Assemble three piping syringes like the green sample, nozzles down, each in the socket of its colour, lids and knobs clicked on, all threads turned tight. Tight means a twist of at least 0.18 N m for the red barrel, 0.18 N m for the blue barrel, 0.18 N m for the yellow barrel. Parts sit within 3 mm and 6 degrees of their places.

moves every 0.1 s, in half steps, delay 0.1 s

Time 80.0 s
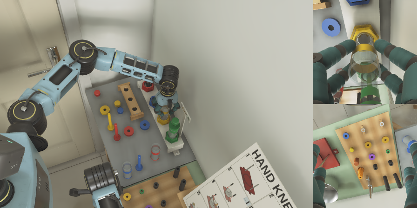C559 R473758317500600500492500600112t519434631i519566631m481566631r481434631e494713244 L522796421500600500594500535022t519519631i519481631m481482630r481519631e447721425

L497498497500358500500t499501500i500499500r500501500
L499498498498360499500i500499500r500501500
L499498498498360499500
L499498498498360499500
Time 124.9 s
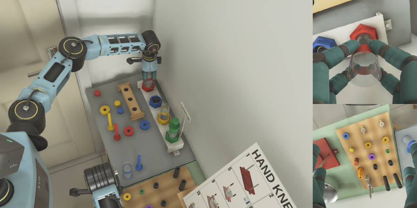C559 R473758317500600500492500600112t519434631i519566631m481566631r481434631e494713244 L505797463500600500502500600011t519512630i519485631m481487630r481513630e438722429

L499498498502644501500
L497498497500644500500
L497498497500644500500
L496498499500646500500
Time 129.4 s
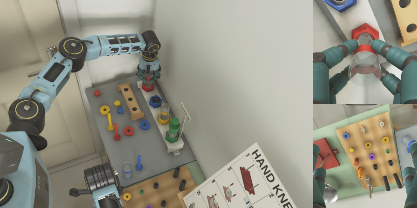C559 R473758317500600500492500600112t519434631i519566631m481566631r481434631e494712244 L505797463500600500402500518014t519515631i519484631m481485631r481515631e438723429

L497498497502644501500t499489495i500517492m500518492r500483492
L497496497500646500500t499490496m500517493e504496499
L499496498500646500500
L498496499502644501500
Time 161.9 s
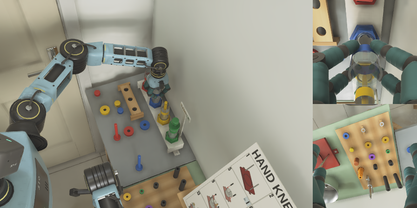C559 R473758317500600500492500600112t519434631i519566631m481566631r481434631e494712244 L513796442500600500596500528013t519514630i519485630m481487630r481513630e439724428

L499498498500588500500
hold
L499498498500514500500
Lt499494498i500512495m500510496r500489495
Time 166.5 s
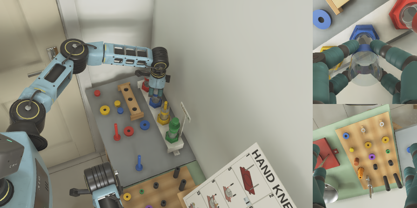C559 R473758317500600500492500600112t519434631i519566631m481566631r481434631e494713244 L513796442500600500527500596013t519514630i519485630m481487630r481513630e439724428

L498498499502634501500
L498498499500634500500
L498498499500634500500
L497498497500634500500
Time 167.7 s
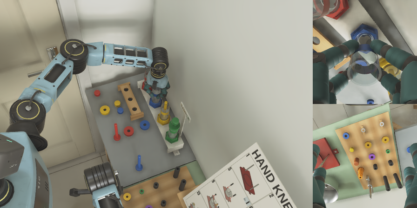C559 R473758317500600500492500600112t519434631i519566631m481566631r481434631e494713244 L513796442500600500595500469014t519514630i519484631m481487630r481513631e439724428

Lt500498499i500503499m500503499r500497499
L499498498500498500500t500501500i500499500m500499500r500501500
Lt500503500i500497500m500497500r500503500
L499498498500490500500t500504500i500496500m500496500r500504500
L499498498501452498500r500503500
L499498498501410498500i500499500
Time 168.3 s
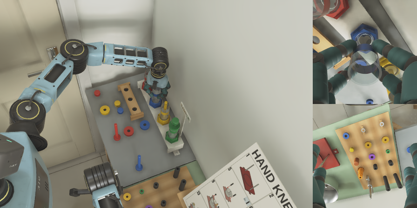C559 R473758317500600500492500600112t519434631i519566631m481566631r481434631e494713244 L513796442500600500596500471020t519517630i519481631m481484630r481516631e439724428

L496498499500382500500e502494499
L496498499500372500500
L499496498500368500500
L499498498500366500500t500499500
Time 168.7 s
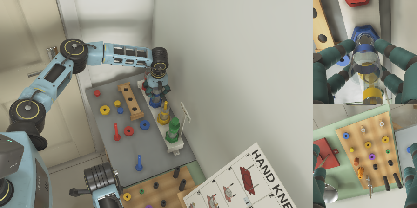C559 R473758317500600500492500600112t519434631i519566631m481566631r481434631e494713244 L513796442500600500595500532023t519519630i519480631m481482630r481518631e439724428

L499498498500366500500
L497498497498366499500
L497498497498366499500
L499498498500368500500
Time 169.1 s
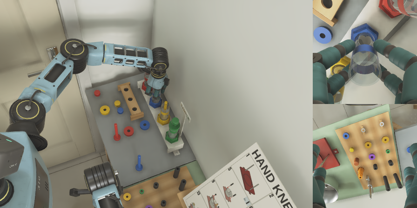C559 R473758317500600500492500600112t519434631i519566631m481566631r481434631e494713244 L513796442500600500542500591022t519518630i519480631m481482630r481518631e439724428

L499498498500368500500
L499498498500368500500
L496498499501366498500
L496498499501366498500
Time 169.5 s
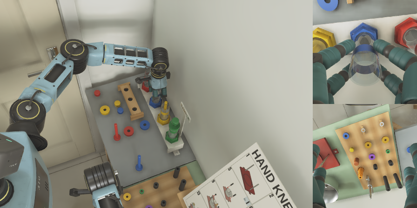C559 R473758317500600500492500600112t519434631i519566631m481566631r481434631e494713244 L513796442500600500464500593022t519518630i519480631m481482630r481518631e439724428

L498498499499366498500r500501500e506494500
L499498498498374499500t499502500i500499500m500499500r500502500
L499496498498412499500
L497498497500454500500t499502501m500498501r500502500
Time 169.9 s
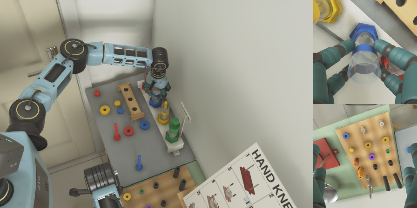C559 R473758317500600500492500600112t519434631i519566631m481566631r481434631e494713244 L513796442500600500408500538022t519518630i519480631m481482630r481519631e439724428

Lt500501501
hold
Lm500499500
Lt500495500i500505500m500505500r500496500
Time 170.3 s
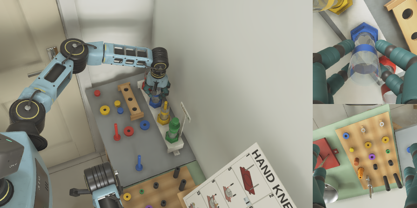C559 R473758317500600500492500600112t519434631i519566631m481566631r481434631e494713244 L513796442500600500402500519025t519521631i519479631m481480631r481520631e439724428

L499496498500502500500
Lt500495500i500505500m500505500r500496500
L499496498500504500500t500495500i500505500m500505500r500496500
L499498498500510500500t500500499i500501500m500501500r500496500
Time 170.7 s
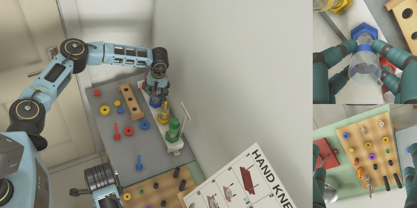C559 R473758317500600500492500600112t519434631i519566631m481566631r481434631e494713244 L513796442500600500402500520017t519516631i519483631m481484631r481517631e439724428

L499498498500546500500t500497499i500504499m500504499r500497499
L499498498500588500500t500492497i500512495m500511495r500491496
L499498498500618500500t500488495i500518492m500517492r500485493
L496498499502630501500t500487495i500521491m500519491r500482492
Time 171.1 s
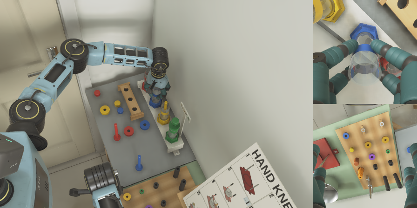C559 R473758317500600500492500600112t519434631i519566631m481566631r481434631e494713244 L513796442500600500414500551014t519514631i519485631m481486631r481515630e439724428

L496498499502634501500
L497498497502634501500i500518492m500517493
L499498498500634500500
L499498498500634500500m500516493
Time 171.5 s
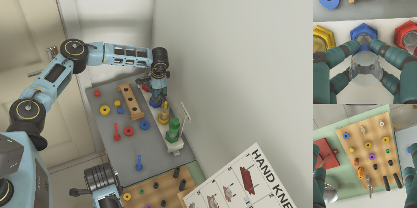C559 R473758317500600500492500600112t519434631i519566631m481566631r481434631e494713244 L513796442500600500477500597011t520513630i519486630m481488630r481514630e439724428

L499498498500632500500
L497498497502632501500
L497498497502634501500
L496498499502634501500
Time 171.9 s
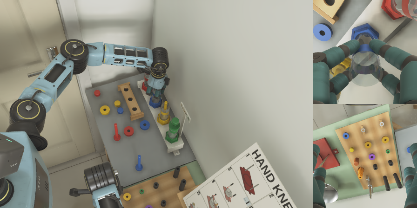C559 R473758317500600500492500600112t519434631i519566631m481566631r481434631e494713244 L513796442500600500554500584011t520513630i519486630m481488630r481514630e439724428

L498498499500634500500e507494498
L498498499501634498500
L498498499501634498500
L499498498502626499500
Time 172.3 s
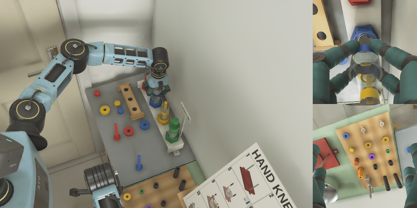C559 R473758317500600500492500600112t519434631i519566631m481566631r481434631e494712244 L513796442500600499598500518011t520513630i519486630m481488630r481514630e440724428

L499498498502588501500
hold
hold
Lt498493497i501512495m501510496r501489496
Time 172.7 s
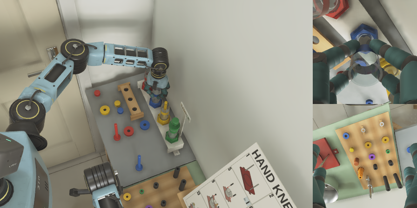C559 R473758317500600500492500600112t519434631i519566631m481566631r481434631e494712244 L513796442500600500595500470011t520513630i519486630m481488630r481514630e440724428

Li501512495m501510496r501489496
Lt499495498i501509496m501508497r501492497
Lt500498499i500503499m500503499r500497499
Lt501500500i500499500m500499500r500501500
Lt501502500i500497500m500498500r500503500
L496498499501490498500t500504500i500496500m500496500r500504500
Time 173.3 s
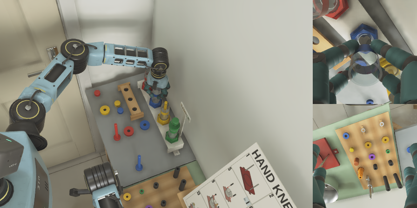C559 R473758317500600500492500600112t519434631i519566631m481566631r481434631e494712244 L513796442500600500595500470014t519515631i519484631m481486630r481515630e440724428

L496498499501452498500
L499498498500410500500r500503500
L499496498500382500500
L499498498500372500500
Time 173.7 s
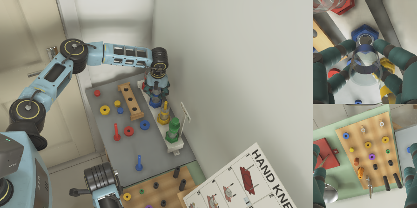C559 R473758317500600500492500600112t519434631i519566631m481566631r481434631e494712244 L513796442500600500600500494022t520518631i519481631m481483631r481519630e439724428

L497498497500368500500r500499500
L497498497500368500500
L499498498500366500500
L499498498498366499500
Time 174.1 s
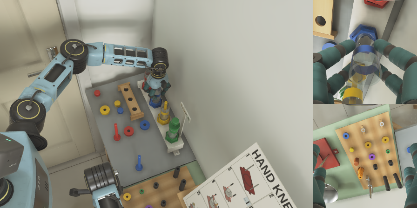C559 R473758317500600500492500600112t519434631i519566631m481566631r481434631e494712244 L513796442500600500575500567022t520519631i519480631m481482631r481519630e439724428

L499498498498366499500e502494499
L498498499500368500500t500501500m500499500
L498496499500368500500i500499500m500498500r500501500
L497498497500368500500t499502500r500502500
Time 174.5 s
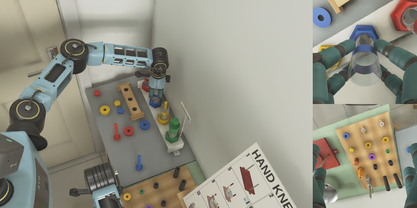C559 R473758317500600500492500600112t519434631i519566631m481566631r481434631e494713244 L513796442500600500503500600022t520519631i519480631m481482631r481518630e439724428

L497498497501366498500r500502501
L499498498501366498500
L499498498498366499500
L499498498498374499500m500499500
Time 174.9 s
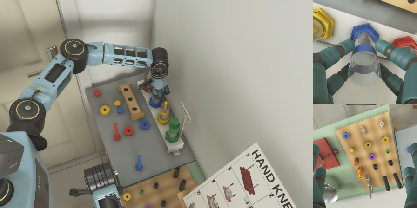C559 R473758317500600500492500600112t519434631i519566631m481566631r481434631e494713244 L513796442500600501430500571025t519521631i519480631m481480631r481520631e439724428

L499498498498412499500
hold
L497498497500486500500
hold
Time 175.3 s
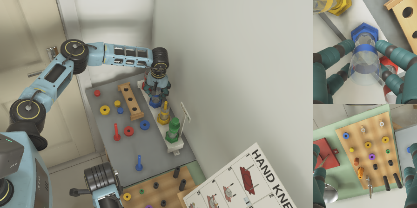C559 R473758317500600500492500600112t519434631i519566631m481566631r481434631e494713244 L513796442500600500402500521025t519521631i519479631m481479631r481521631e439724428

hold
Lt500496500i500505500m500504500r500495500
hold
L498496499501502498500r500495500
